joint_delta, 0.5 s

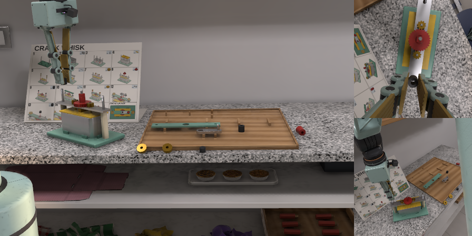R joints 48 14 122 -2 44 118, 399 -421 193, -2 -2 -100, -27 96 -1, 18. Torso joints 49. Base. Camera -1131 209 492, 79 -55 -27, -58 -81 -3

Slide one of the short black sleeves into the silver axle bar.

R500505502522492486482 B500500500
